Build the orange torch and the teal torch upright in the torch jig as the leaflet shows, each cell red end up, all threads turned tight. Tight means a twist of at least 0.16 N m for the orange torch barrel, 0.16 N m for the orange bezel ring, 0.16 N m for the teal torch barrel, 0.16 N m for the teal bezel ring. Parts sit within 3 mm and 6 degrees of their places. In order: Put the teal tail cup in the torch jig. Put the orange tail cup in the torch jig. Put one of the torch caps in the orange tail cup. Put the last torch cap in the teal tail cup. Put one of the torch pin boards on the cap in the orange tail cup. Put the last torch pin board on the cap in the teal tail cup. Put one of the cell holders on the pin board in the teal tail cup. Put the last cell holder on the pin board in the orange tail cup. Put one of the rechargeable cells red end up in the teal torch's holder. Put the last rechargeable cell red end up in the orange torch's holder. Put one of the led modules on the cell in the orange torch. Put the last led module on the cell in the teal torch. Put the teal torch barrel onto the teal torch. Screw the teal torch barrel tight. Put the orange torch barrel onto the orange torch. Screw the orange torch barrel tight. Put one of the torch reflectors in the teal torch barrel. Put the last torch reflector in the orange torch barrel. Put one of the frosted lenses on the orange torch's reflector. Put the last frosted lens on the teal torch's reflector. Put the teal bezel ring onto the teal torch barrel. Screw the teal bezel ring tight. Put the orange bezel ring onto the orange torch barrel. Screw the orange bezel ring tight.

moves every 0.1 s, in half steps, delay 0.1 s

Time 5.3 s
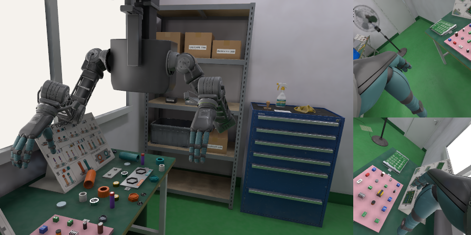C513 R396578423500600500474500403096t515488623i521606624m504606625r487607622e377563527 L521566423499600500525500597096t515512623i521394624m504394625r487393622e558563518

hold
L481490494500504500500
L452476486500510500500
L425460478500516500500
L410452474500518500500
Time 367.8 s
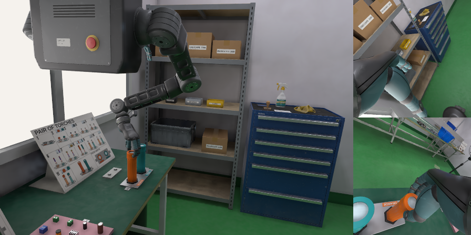C513 R455602501500600500552500415040t514518624i524572625m506573625r490540562e520517515 L446493632500600500424500436096t515512623i521394624m504394625r487393622e396502557

R501500498500608500500r500500497
R498500499500610500500t503528493i498487497m500485495r500501497
R498500499499612502500t503532491i498485496m500484494
R498500499499612502500t504535489i498483496m500482494r500501498
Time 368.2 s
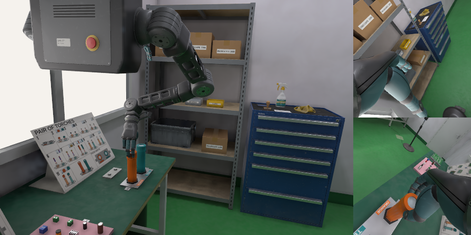C513 R454602501501600500489500401040t515518624i524572625m506573625r490540559e532519506 L446493632500600500424500436096t515512623i521394624m504394625r487393622e396502557

R499502502500610500500r500501498
R498502501502610501500e565492413
R498500501501610502500r500501499
R498500499501610502500
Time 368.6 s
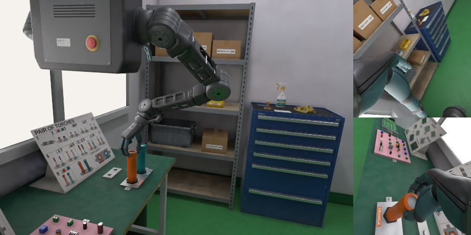C513 R454602501501600500421500439039t515518624i525572625m507573625r490542556e547519488 L446493632500600500424500436096t515512623i521394624m504394625r487393622e396502557

R498502501501606502500
R498502501502600501500
R498500501502596501500
R498502499502594501500
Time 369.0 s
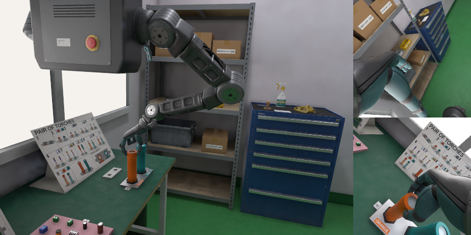C513 R454602502500600499400500510039t515518624i525572625m507574626r490542556e554520468 L446493632500600500424500436096t515512623i521394624m504394625r487393622e396502557

R498502499502592501500
R499502502502594501500
R499502504502598501500
R499502502502604499500
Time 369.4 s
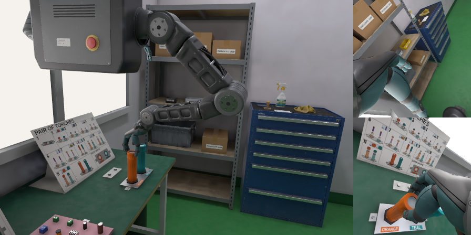C513 R454602502500600499427500569039t515518624i525572625m507574626r490542556e548527444 L446493632500600500424500436096t515512623i521394624m504394625r487393622e396502557

R499502502502608499500
R499502502502612499500e370544404
R501502502501614496500
R501500502501614496500
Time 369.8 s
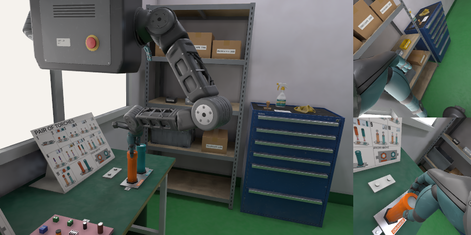C513 R454602502499600499494500600039t515518624i525572625m507574626r490542556e527536422 L446493632500600500424500436096t515512623i521394624m504394625r487393622e396502557

R502502501501612498500e342524463
R502502501501612498500
R502500501501606498500e355512504
R499500498499570498500
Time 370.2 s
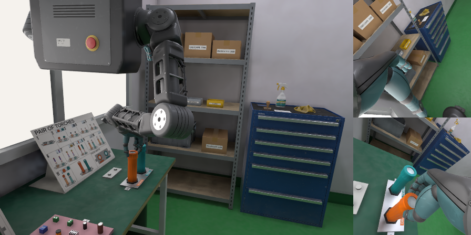C513 R455602502499600500574501567039t515518624i525572625m507574626r490542556e489542413 L446493632500600500424500436096t515512623i521394624m504394625r487393622e396502557

hold
Rt505531491i497484496m499483494r499501499
R500500500501500498500t504524494i497488497m499487496
hold
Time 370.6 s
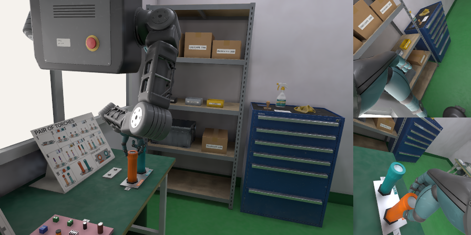C513 R455602502500600500586500550040t516518624i525572626m507574626r490543556e484542414 L446493632500600500424500436096t515512623i521394624m504394625r487393622e396502557

hold
Rt502519496i499491498m500491497
Rt500506499i500497499m500497499
Rt500499500i500501500m500501500
R500500500500498500500t500497500i500503500m500503500
Rt500496500i500505500m500505500
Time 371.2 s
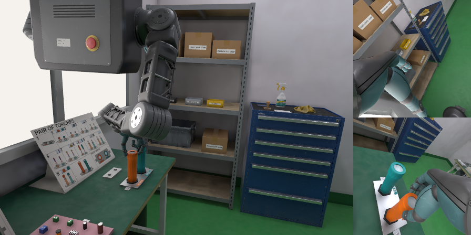C513 R455602502500600500586500550044t517516624i524574625m506574626r489543555e484542414 L446493632500600500424500436096t515512623i521394624m504394625r487393622e396502557

R500500500500492500500t499492500i500510500m500510500r500498504
R499500502500458500500i500508500m500508500r500499505
R499500502500420500500t499497500m500504500r501499505
R502500501500400500500t499501500i500501500r501499506e640488507
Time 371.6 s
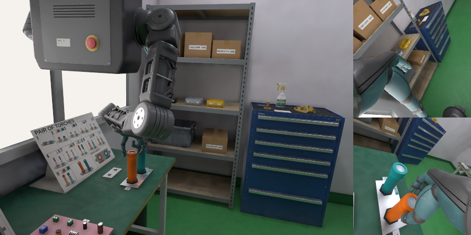C513 R454602502500600500575500566060t516508624i524583625m506584626r489542559e495541413 L446493632500600500424500436096t515512623i521394624m504394625r487393622e396502557

R498500499500394500500
R498500501500392500500r500499504
R498500499500392500500e646470557
R498500499499392502500r500500502
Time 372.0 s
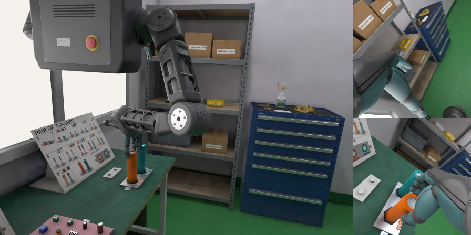C513 R454602502501600500519500598059t515510624i524584625m506583626r490541564e516539417 L446493632500600500424500436096t515512623i521394624m504394625r487393622e396502557

R498500499499392502500r500500501
R498498499499394502500
R500498500499396502500
R500498500499400502500
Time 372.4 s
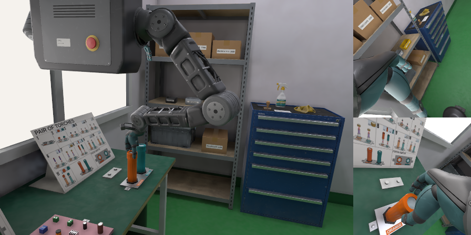C513 R453603502501600500446500584059t515510624i524584625m506583626r490541566e541531435 L446493632500600500424500435096t515512623i521394624m504394625r487393622e396502557

R500500500499404502500
R501500498498404501500
R502500501498404501500
R502498501498400501500
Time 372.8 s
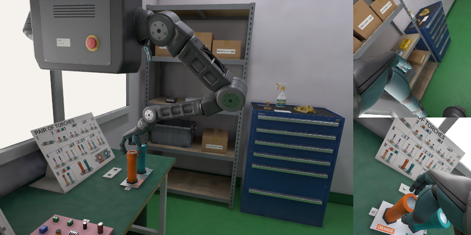C513 R453603501500600501405500530059t515510624i524584625m506583626r490541566e553523459 L446493632500600500424500435096t515512623i521394624m504394625r487393622e396502557

R500500500498396499500
R499500498498394499500
R499498498498392499500
R501498498498390499500
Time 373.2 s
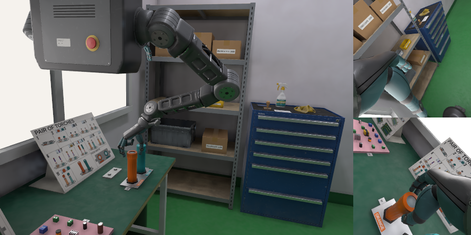C513 R454603501500600501408501460059t515510624i524584625m506583626r490541566e550518483 L446493632500600500424500436096t515512623i521394624m504394625r487393622e396502557

R500500500498390499500
R500500500498392499500
R500498500499392498500e419496585
R502498501499390498500
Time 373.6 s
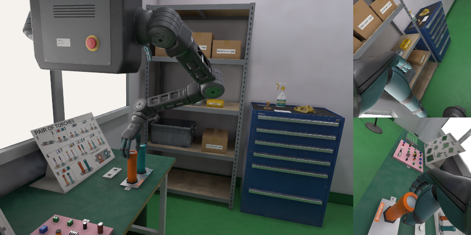C513 R454603501499600500471500404059t515510624i524584625m506583626r490541566e534519505 L446493632500600500424500436096t515512623i521394624m504394625r487393622e396502557

R502500501499390498500
R502500501499392498500
R499500502501392498500e417484555
R499498502501410498500
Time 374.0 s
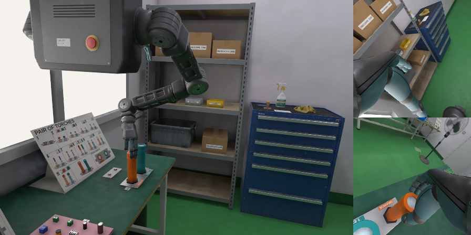C513 R455602501500600500545500411059t515510624i524584625m506583626r490541566e518516517 L446493632500600500424500436096t515512623i521394624m504394625r487393622e396502557

R499498502501450498500
hold
hold
hold
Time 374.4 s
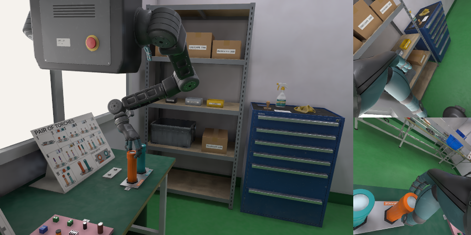C513 R455602502500600500571500430059t515510624i524584625m506583626r490541566e513515520 L446493632500600500424500436096t515512623i521394624m504394625r487393622e396502557

R500500500500502500500t500505500i500495500m500495500
hold
R500500500500502500500t500505500i500495500m500494500
R498500499500502500500t500504500i500495500m500494500
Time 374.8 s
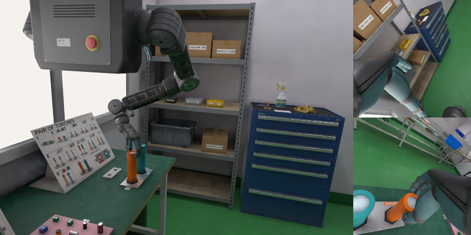C513 R455602502500600500570500429050t515514624i524579626m506579626r490541566e513515520 L446493632500600500424500436096t515512623i521394624m504394625r487393622e396502557

Rt500504500i500495500m500494500
R500500500500502500500t500504500i500495500m500494500
Rt500499500i500495500m500500499
R500500500500502500500i500494500m500500499
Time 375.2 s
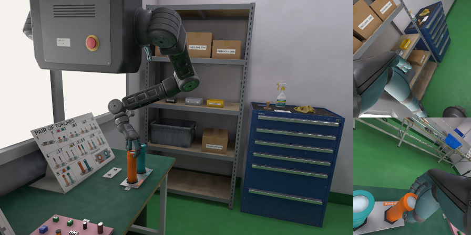C513 R455602502500600500569500428044t515516625i524574626m506575626r490541566e513515519 L446493632500600500424500436096t515512623i521394624m504394625r487393622e396502557

R500500500500502500500t500508499i500497499m500495498
R500500500500506500500t501523496i499492498m500488497r500500498
R500502500500522500500t503535490i498486496m500483495r500500497
R500500500500542500500t503537489i498484496m500482494
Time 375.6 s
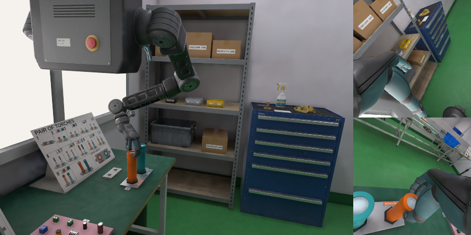C513 R455602501500600500564500424040t515518624i524572625m506574625r490541564e515516519 L446493632500600500424500436096t515512623i521394624m504394625r487393622e396502557

R501500498500572500500t504536489i498482496m499481494r500500497
R498500499499596502500i498482495r500500497
R499500498499608502500e581508444
R498502499500610500500r500500497
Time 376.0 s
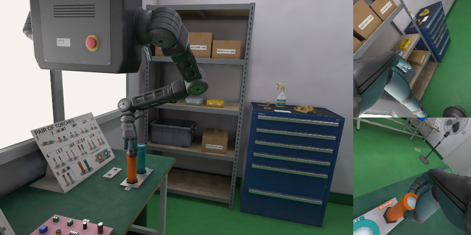C513 R455602501500600500508500400039t514518624i524572625m505573625r490541561e527518510 L446493632500600500424500436096t515512623i521394624m504394625r487393622e396502557

R498500499500610500500
R498502499501610502500
R500502500501610502500r500501498
R498502501502610501500e567494411
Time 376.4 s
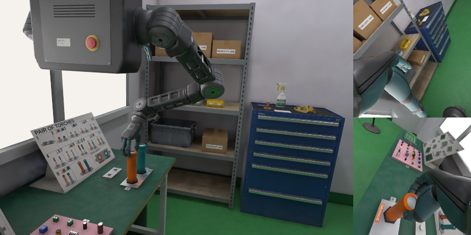C513 R454602501500600500435500424039t515518624i524571625m505573625r490541558e543519494 L446493632500600500424500436096t515512623i521394624m504394625r487393622e396502557

R498502501500610500500
R498502501501610502500t505536488r500501498
R500502500501606502500
R500502500501600502500
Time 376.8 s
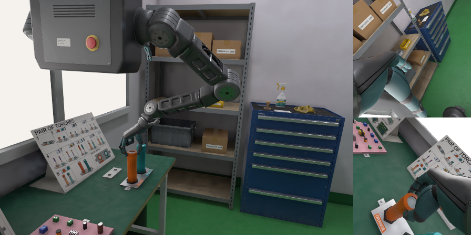C513 R454602502500600500402500483039t515518624i524572625m505573625r490542556e552518480 L446493632500600500424500436096t515512623i521394624m504394625r487393622e396502557

R498502501502594501500
R498502501502592501500
R498502501502592501500
R500502500502594501500
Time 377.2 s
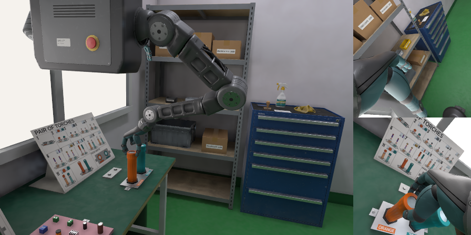C513 R454602502500600499416500555039t516518624i524572625m505573625r490542556e551525452 L446493632500600500424500436096t515512623i521394624m504394625r487393622e396502557

R499502502502594499500
R499500502502576499500
R499500502502556499500
R501500504502544499500
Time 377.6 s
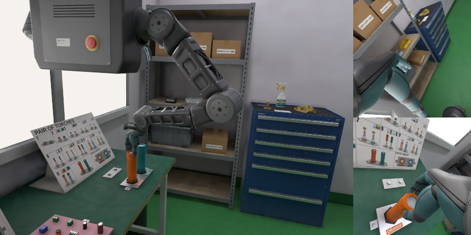C513 R454602502499600499453500588039t516518624i524572625m505573625r490542556e542531436 L446493632500600500424500436096t515512623i521394624m504394625r487393622e396502557

R499502502502542499500
R498502501501540498500e457518469
R500502500501540498500
R499502502501540498500
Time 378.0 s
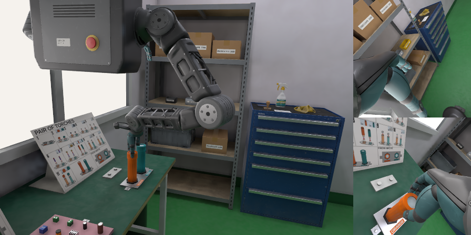C513 R454602502500600500484500599039t514518624i524572625m505573625r490542556e531535426 L446493632500600500424500436096t515512623i521394624m504394625r487393622e396502557

R500500500502540501500
R500500500502532501500m500480493r500501500
R502502501500520500500
R501502502501516498500t509536489i497483495
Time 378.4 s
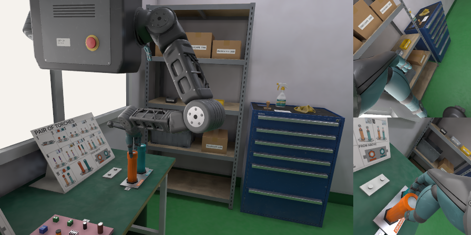C513 R454602502500600500505500600039t511518624i525571625m506574626r490543555e524537421 L446493632500600500424500436096t515512623i521394624m504394625r487393622e396502557

R502502501501514498500
R500502500500514500500
R500500500500498500500t511536489
hold
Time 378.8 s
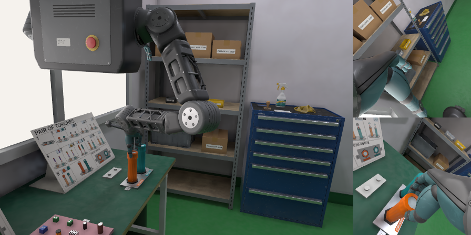C513 R454602502500600500512500599039t512518624i524571625m506573626r490543556e521538420 L446493632500600500424500436096t515512623i521394624m504394625r487393622e396502557

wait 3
Rt508528493i497487497m499485495
Rt503510499i499496499m500495499
Rt500499500i500501500m500501500
Rt500497500i501503500m500503500
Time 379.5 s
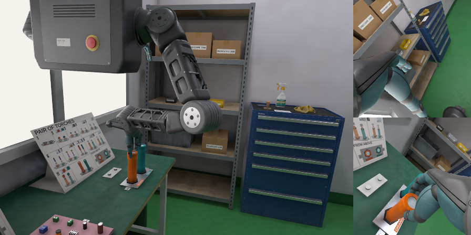C513 R454602502500600500509500600041t513517624i524572625m506574626r490543556e522538420 L446493632500600500424500436096t515512623i521394624m504394625r487393622e396502557

Rt501496500i500505500m500505500
Rt502490500i500514500m500513500r500498504
Rt502490500i499511500m500509500r500497506
Rt502495500i499507500r500498507
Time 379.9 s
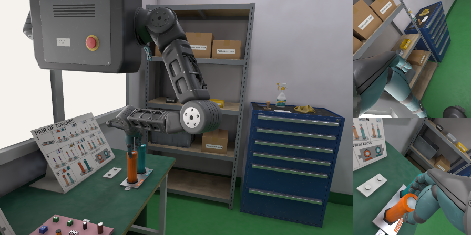C513 R454602502500600500510500600058t514509624i525582625m506583626r490542558e521538420 L446493632500600500424500436096t515512623i521394624m504394625r487393622e396502557

Rt501501500r500499506
Rr500500504
Rr500500503
Rt500501500
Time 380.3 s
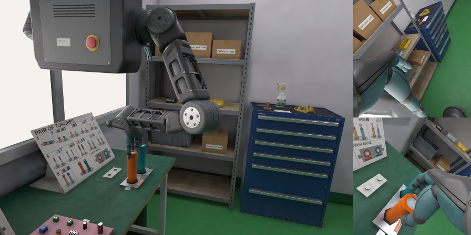C513 R454602502500600500510500600062t515508624i524585625m506585626r490540565e521538420 L446493632500600500424500436096t515512623i521394624m504394625r487393622e396502557

hold
hold
R500494500
R500472500
R500444500
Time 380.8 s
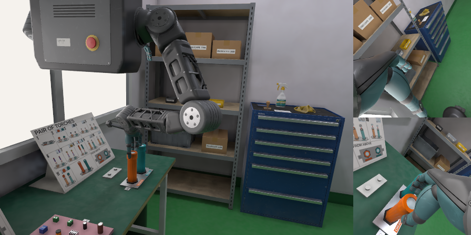C513 R454600502500600500510500600062t515508624i524585625m506585626r490541566e522538420 L446493632500600500424500436096t515512623i521394624m504394625r487393622e396502557

R500422500
R500414500
R500422500e502498499
R500440500e501500502
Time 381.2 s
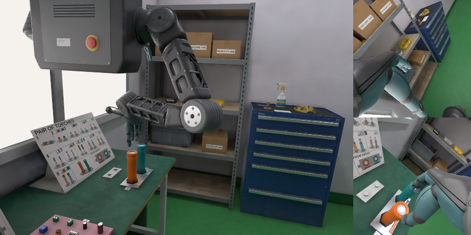C513 R454584502500600500510500600062t515508624i524585625m506585626r490541566e522536418 L446493632500600500424500436096t515512623i521394624m504394625r487393622e396502557

R500466500
hold
hold
hold
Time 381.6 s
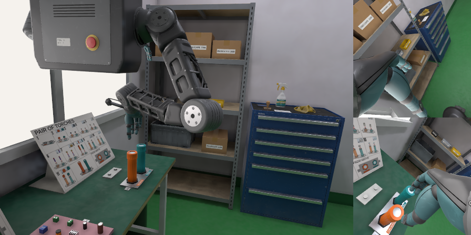C513 R454580502500600500510500600062t515508624i524585625m506585626r490541566e522537419 L446493632500600500424500436096t515512623i521394624m504394625r487393622e396502557

hold
hold
hold
hold
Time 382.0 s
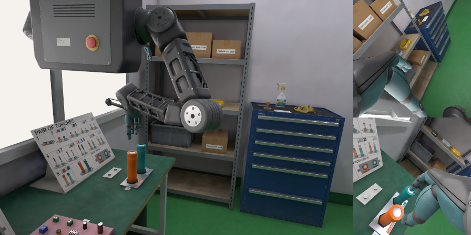C513 R454580502500600500510500600062t515508624i524585625m506585626r490541566e522537419 L446493632500600500424500436096t515512623i521394624m504394625r487393622e396502557

hold
hold
hold
hold
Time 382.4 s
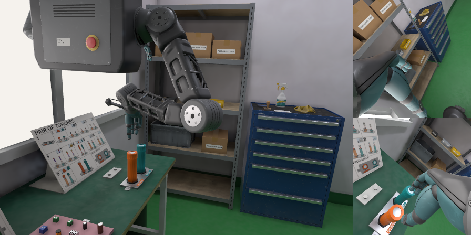C513 R454580502500600500510500600062t515508624i524585625m506585626r490541566e522537419 L446493632500600500424500436096t515512623i521394624m504394625r487393622e396502557

done
